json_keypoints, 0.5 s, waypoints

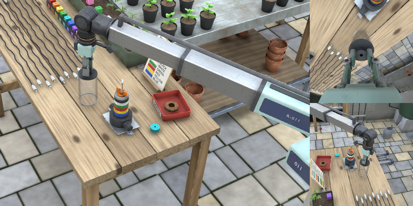R 589 -793 186, 0 0 -100, 69 73 0, 30. Base. Camera 1253 625 1421, -43 -61 -67, -85 52 7
{"arm": {"points": [589.4, -793.4, 305.8, 572.3, -811.4, 185.8, 606.7, -774.8, 185.9]}, "base": [0.0, 0.0, 0.000]}

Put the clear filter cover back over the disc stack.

{"arm": {"points": [568.6, -749.4, 440.1, 574.9, -768.4, 320.0, 562.3, -729.9, 320.1]}}
